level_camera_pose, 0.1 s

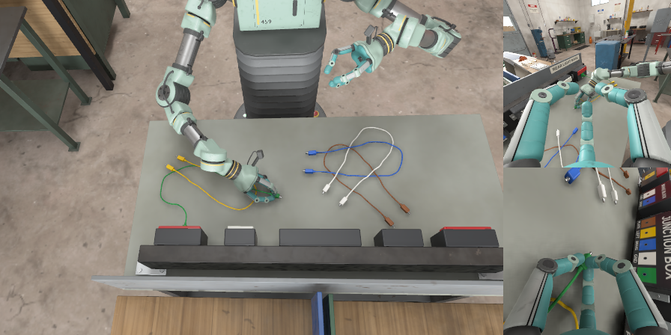R -13 1126 430, 76 59 -27, -2 -40 -92, 6, tips 0 -13 146, 4 3 142, -11 9 147. L 166 806 645, -84 12 -53, -53 -43 73, 29, tips 0 23 146, 20 -11 147, -20 -11 147. Base. Camera 1988, -7 90 42, 100 7 0
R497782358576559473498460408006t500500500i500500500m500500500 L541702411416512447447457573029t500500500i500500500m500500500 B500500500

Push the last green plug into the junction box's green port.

R498778357572559464488459409000t500508497i500500501m507490495 L541702411416512447447457573030t500500499i501500499m499500499
